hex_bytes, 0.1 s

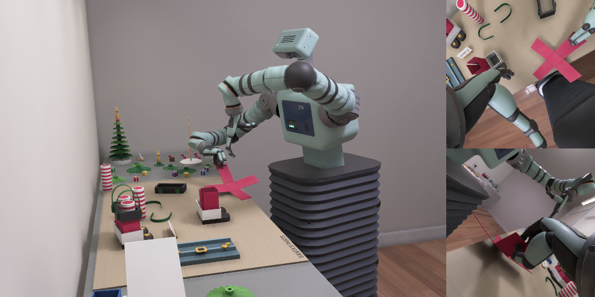R -16 449 1774, 29 83 -48, 43 -56 -71, 0, tips 15 31 89, 17 41 91, 5 37 59. L 71 304 1601, 65 68 34, 60 -73 32, 81, tips 12 31 89, 18 -110 90, 4 -111 90. Base. Camera 539, -1 20 98, 100 3 0

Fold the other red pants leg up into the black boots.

80186C7B0800800800FF08008008008008008008008027EF800800800800800800000800800800800800800800800800800800800
